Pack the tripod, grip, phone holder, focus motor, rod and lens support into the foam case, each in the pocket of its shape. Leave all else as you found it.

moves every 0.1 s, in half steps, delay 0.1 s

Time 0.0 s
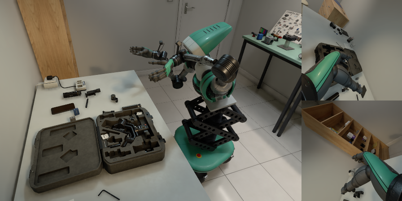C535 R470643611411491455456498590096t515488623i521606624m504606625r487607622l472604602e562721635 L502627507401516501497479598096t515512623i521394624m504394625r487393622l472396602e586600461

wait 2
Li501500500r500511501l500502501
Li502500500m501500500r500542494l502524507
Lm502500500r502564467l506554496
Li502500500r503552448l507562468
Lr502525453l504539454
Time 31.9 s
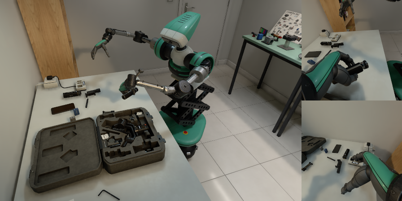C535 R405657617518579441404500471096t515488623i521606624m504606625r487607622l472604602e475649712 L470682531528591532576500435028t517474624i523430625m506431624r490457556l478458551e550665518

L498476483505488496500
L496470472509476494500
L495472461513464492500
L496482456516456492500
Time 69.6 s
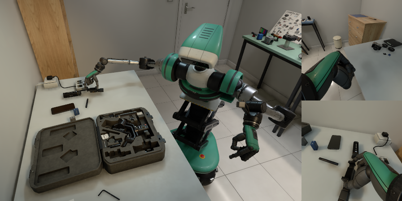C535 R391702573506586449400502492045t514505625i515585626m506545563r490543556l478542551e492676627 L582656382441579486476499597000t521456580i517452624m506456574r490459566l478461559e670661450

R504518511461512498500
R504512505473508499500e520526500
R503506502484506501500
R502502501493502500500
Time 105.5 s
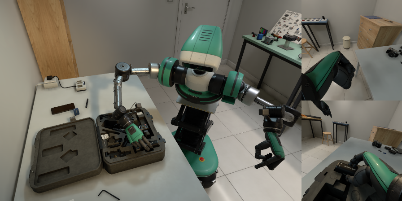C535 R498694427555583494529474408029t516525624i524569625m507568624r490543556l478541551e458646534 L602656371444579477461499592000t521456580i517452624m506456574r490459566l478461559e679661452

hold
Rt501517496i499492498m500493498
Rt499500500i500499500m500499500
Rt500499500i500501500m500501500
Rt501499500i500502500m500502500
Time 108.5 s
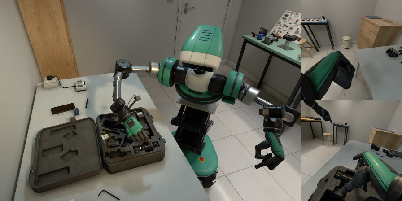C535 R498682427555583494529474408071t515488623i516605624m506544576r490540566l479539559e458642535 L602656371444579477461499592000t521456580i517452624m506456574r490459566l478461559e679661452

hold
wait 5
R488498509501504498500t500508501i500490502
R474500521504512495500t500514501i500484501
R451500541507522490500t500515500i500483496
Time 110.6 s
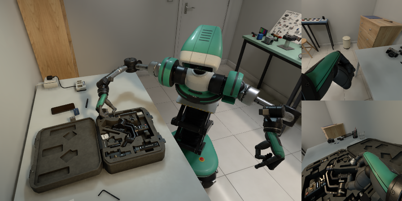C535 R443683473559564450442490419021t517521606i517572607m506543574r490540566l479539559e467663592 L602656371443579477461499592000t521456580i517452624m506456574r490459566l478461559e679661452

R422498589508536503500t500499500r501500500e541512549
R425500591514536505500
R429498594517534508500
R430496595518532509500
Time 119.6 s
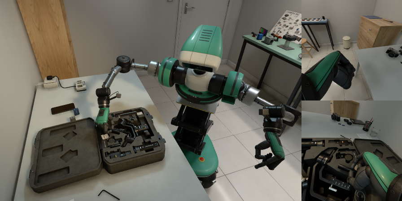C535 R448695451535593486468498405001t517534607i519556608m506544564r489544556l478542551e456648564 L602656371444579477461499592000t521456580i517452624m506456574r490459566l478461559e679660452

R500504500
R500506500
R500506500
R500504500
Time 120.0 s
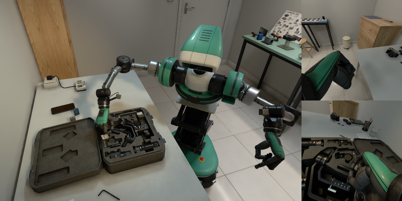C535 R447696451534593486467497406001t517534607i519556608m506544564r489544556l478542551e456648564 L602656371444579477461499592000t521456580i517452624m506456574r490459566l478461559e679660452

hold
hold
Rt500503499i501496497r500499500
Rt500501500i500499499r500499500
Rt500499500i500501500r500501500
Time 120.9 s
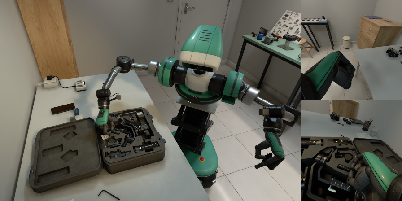C535 R447697451534593486467497406003t517532607i519557608m506544564r490544557l478542552e456648564 L602656371444579477461499592000t521456580i517452624m506456574r490459566l478461559e679660452

Rt500493500i499507500m500499505r500499502l500498503
Rt500494500m500499507r500498504l500499503
Rt500495499m500499507r500496504l501499505
Rt500499500m500500505r500498505l500500503
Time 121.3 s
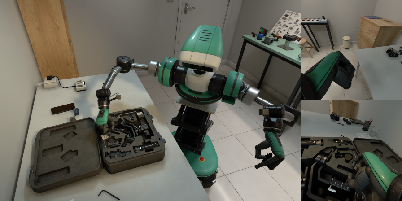C535 R447697451534593486467497406013t517526607i518564608m506543568r490542559l478540554e456648564 L602656371444579477461499592000t521456580i517452624m506456574r490459566l478461559e679660452

R502494501t500501500m500500503r500500504l500500503
R499484502t500503500r500501503l500500502
R499472502t500504500m500500501r500500502
R499462502r500500502
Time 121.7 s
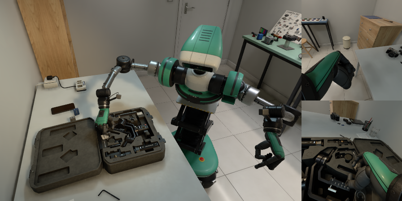C535 R447695451534593486467497406013t518526607i518565608m506543573r490541564l478540558e456648564 L602656371444579477461499592000t521456580i517452624m506456574r490459566l478461559e679660452

R499460502l501499501
R497462500r500500501
R498472499
R500482500
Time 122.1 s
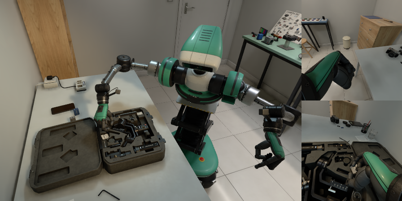C535 R447687451534593485467497406010t518529607i518565608m506543574r490540566l479539559e456646565 L602656371444579477461499592000t521456580i517452624m506456574r490459566l478461559e679660452

hold
hold
hold
hold
hold
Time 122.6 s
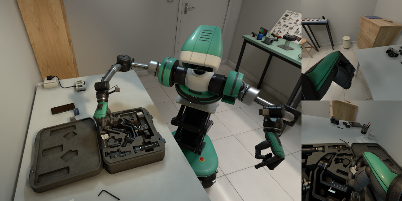C535 R447685451534593485467497406010t518529607i518565608m506543574r490540566l479539559e456646565 L602656371444579477461499592000t521456580i517452624m506456574r490459566l478461559e679660452

R500500500
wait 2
R496492502501502498500
R489482504500506497500
R480458510497518490500
R472434514495532484500t500497500i500503500
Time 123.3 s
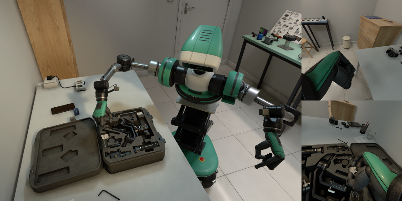C535 R445683452536592484464498407010t518529607i518565608m506543574r490540566l479539559e456645565 L602656371444579477461499592000t521456580i517452624m506456574r490459566l478461559e679660452

R468416516490542480500t499492501i499508500
R469412514489548479500t498486501i498513500
R475420513489544482500t497484509i498516509
R479434511489534484500t498484514i498517517
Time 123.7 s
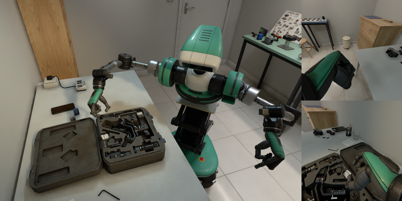C535 R439664455541584465436499423025t516519608i516575608m506543574r490540566l479539559e457645570 L602656371443579477461499592000t521456580i517452624m506456574r490459566l478461559e679660452

R484456508493524490500t500485515i500514515
R492474504495516494500
R498488503t501494504i500504502
Rt501497501
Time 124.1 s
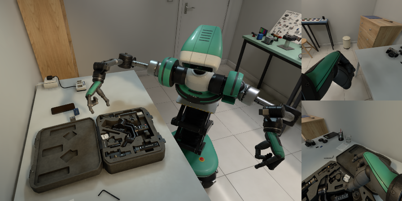C535 R436656456541579454425500434051t516501624i515592625m506543574r490540566l479539559e458645573 L602656371444579477461499592000t521456580i517452624m506456574r490459566l478461559e679660452

R500498500
Rt499499500
hold
hold
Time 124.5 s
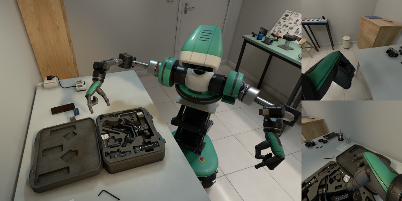C535 R436655456541579454425500434054t516499625i515594626m506543574r490540566l479539559e458645573 L602656371444579477461499592000t521456580i517452624m506456574r490459566l478461559e679660452

hold
hold
hold
hold
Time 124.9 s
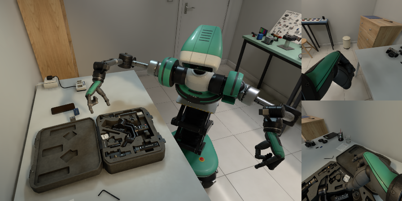C535 R436655456541579454425500434054t515499625i515594626m506543574r490540566l479539559e458645573 L602656371444579477461499592000t521456580i517452624m506456574r490459566l478461559e679660452

hold
hold
hold
hold
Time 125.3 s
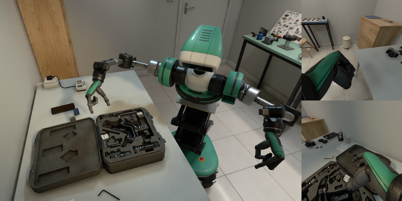C535 R436655456541579454425500434054t515499625i515594626m506543574r490540566l479539559e458645573 L602656371444579477461499592000t521456580i517452624m506456574r490459566l478461559e679660452

done
